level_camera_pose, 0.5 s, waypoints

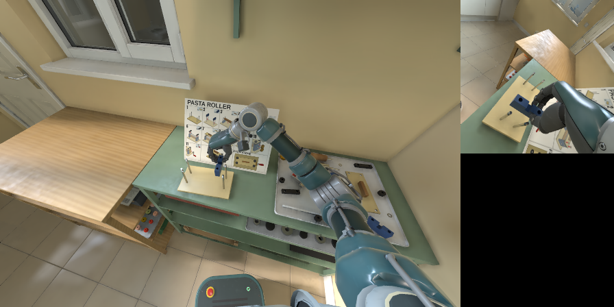R -38 458 374, 0 100 -2, -99 0 16, 13, tips 15 33 124, 23 62 125, 6 61 124, -10 43 56, -22 42 51. Base. Head -3 48. Camera 620, 0 75 66, 100 0 0
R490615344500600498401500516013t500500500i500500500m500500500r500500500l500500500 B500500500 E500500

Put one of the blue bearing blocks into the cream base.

R494615343500600500401500516000t501516495i500492497m500491496
